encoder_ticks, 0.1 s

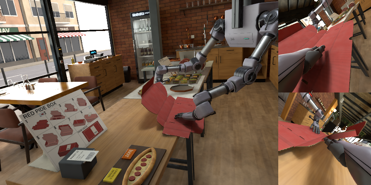R joints 22 25 69 75 -77 -78, 545 -320 842, 14 26 -96, 42 86 29, 30, tips 57 103 74, 30 143 97, 5 153 102, -20 145 97, -44 122 85. L joints 31 -1 49 53 -77 -95, 545 100 764, 6 -26 -96, -11 96 -26, 33, tips 56 -104 74, 30 -144 95, 5 -158 96, -21 -148 93, -44 -122 85. Torso joints 514. Base. Camera 1126 1108 1339, -26 -93 -27, -95 30 -11
2299,2334,2833,2905,1168,1165,30,57,103,74,30,143,97,5,153,102,-20,145,97,-44,122,85,2405,2039,2600,2648,1175,972,33,56,-104,74,30,-144,95,5,-158,96,-21,-148,93,-44,-122,85,514,0,0,2048

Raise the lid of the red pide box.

2249,2349,2975,2908,1129,1248,30,55,104,74,30,144,95,5,153,102,-20,144,98,-44,122,85,2404,2025,2589,2586,1181,992,18,56,-104,74,30,-138,103,5,-144,111,-20,-137,105,-44,-122,86,513,0,0,2048
